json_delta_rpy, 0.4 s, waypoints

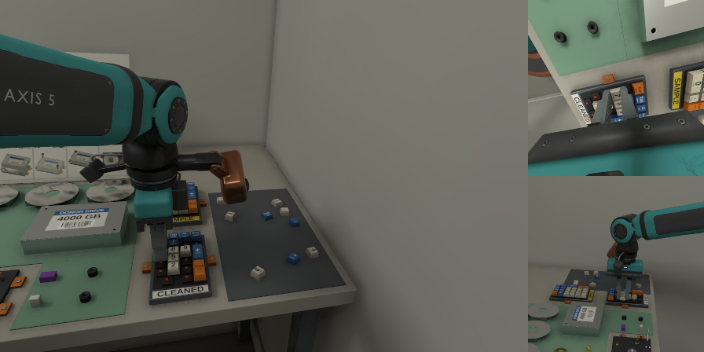R 507 174 31, 0 0 -100, 64 77 0, 17. Camera 255 -191 379, 74 51 -45, 60 -80 7

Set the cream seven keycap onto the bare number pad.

{"arm": {"position": {"x": -0.1, "y": -0.3, "z": 3.4}, "rotation": {"roll": 0.0, "pitch": -0.1, "yaw": 0.1}, "grip": 0.29}}
